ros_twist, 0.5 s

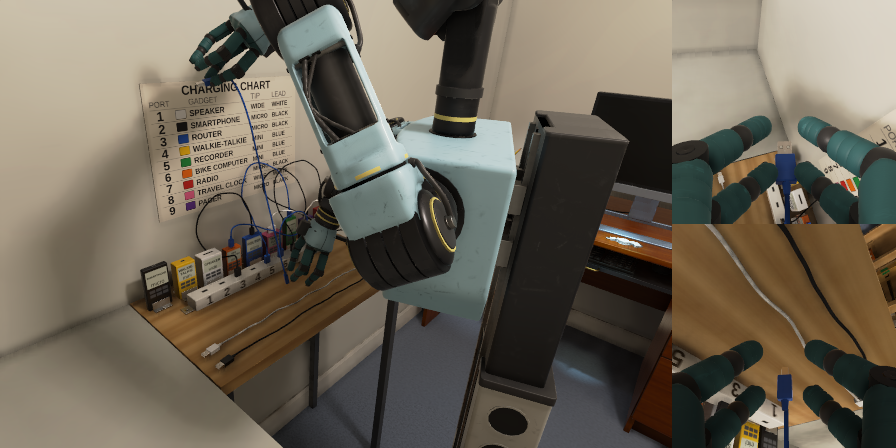R 342 -104 77, 34 23 -91, -56 83 0, 27, tips 19 -22 131, 19 22 131, -19 22 131, -19 -22 131. L 470 7 513, 59 51 -62, 75 -63 20, 17, tips 19 17 131, 19 -16 131, -19 -12 130, -19 16 131. Base. Camera 10 636 579, 29 -86 -42, -94 -34 5

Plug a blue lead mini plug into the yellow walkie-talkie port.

right_twist: {linear: {x: 0.000, y: 0.000, z: 0.000}, angular: {x: 0.00, y: 0.00, z: 0.00}}
right_gripper: {position: 0.027}
right_thumb: {thumb_x: 0.000, thumb_y: 0.000, thumb_z: 0.000}
right_index: {index_x: 0.000, index_y: 0.000, index_z: 0.000}
right_middle: {middle_x: 0.000, middle_y: 0.000, middle_z: 0.000}
right_ring: {ring_x: 0.000, ring_y: 0.000, ring_z: 0.000}
left_twist: {linear: {x: 0.000, y: 0.000, z: 0.000}, angular: {x: 0.00, y: 0.00, z: 0.00}}
left_gripper: {position: 0.017}
left_thumb: {thumb_x: 0.000, thumb_y: 0.000, thumb_z: 0.000}
left_index: {index_x: 0.000, index_y: 0.000, index_z: 0.000}
left_middle: {middle_x: 0.000, middle_y: 0.000, middle_z: 0.000}
left_ring: {ring_x: 0.000, ring_y: 0.000, ring_z: 0.000}
cmd_vel: {linear: {x: 0.000, y: 0.000}, angular: {z: 0.000}}
